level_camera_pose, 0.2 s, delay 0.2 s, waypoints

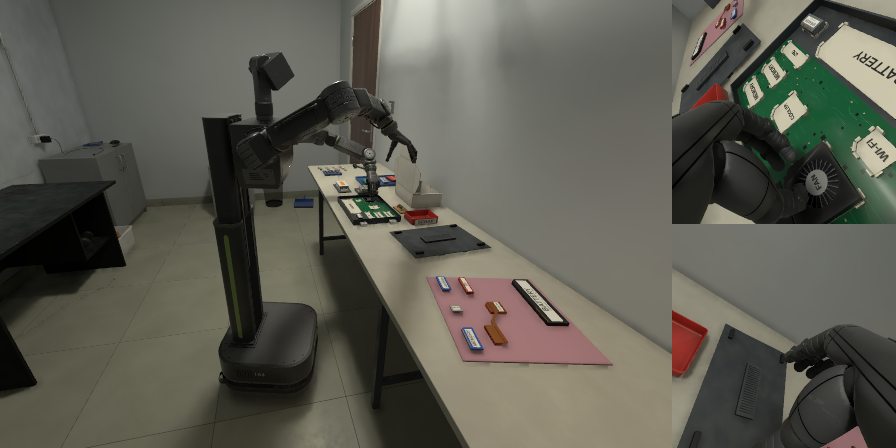R 253 254 1187, 0 100 0, 100 0 -5, 81, tips 13 -10 103, 18 89 104, 3 90 105, -11 90 102, -24 88 86. L 190 515 1559, 0 100 0, -23 0 97, 20, tips 13 -26 103, 19 -59 105, 5 -59 104, -8 -34 55, -17 -33 49. Base. Camera 572, 0 41 91, 100 -1 0
R563564547500600500600500495081t500500500i500500500m500500500r500500500l500500500 L548629640500600500477500597020t500500500i500500500m500500500r500500500l500500500 B500500500

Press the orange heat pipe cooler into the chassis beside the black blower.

R564564547500600500600500495081 L548627639500600500478500598041t499515501i501491500m500491501r500500501l500500501 B499501501
